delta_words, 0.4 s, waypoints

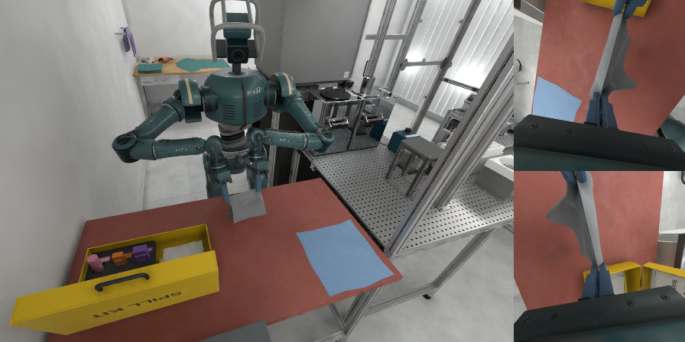R -96 639 672, 19 94 -28, 41 -33 -85, 3. L 26 635 730, 7 94 -34, -40 34 85, 2. Base. Camera 843, 2 60 80, 100 -4 0

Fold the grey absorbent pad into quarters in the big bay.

R up 2 near 4 ccw 2 open 3 L left 2 up 3 away 1 ccw 2 tipright 1 open 2 B500500500
